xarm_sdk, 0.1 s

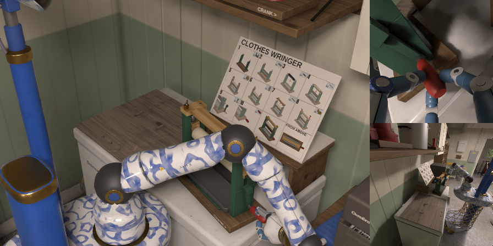R 429 -214 65, 33 84 -43, 30 -53 -79, 23, tips 0 -17 146, 18 11 146, -17 10 145. Base. Camera -436 -832 1121, 55 62 -56, 74 -67 -1
arm.set_servo_cartesian([428.8, -213.8, 65.2, -118.8, -25.5, -8.4])
arm.set_gripper_position(136)
arm.move_thumb(0.0, -17.4, 145.6)
arm.move_index(18.1, 10.6, 146.1)
arm.move_middle(-16.6, 10.5, 145.5)
base.move(0.0, 0.0, 0.0)

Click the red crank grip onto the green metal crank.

arm.set_servo_cartesian([429.2, -207.5, 65.0, -118.8, -25.4, -8.4])
arm.set_gripper_position(46)
arm.move_thumb(0.0, -14.6, 144.8)
arm.move_index(6.0, 6.1, 140.2)
arm.move_middle(-5.8, 8.2, 140.9)
